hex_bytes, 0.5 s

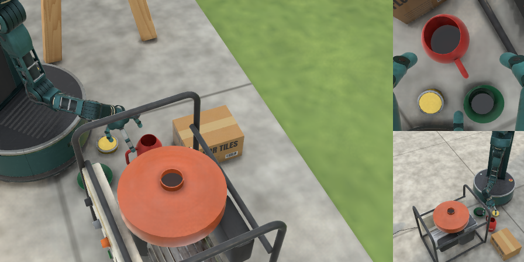R -260 1528 1282, 29 96 -5, -59 14 -80, 135, tips 0 -76 153, 65 38 152, -66 38 153. Camera 1736, 1 76 65, 100 -1 0

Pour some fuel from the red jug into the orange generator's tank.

A174E184082F875D1A15A800800800800800800800800800
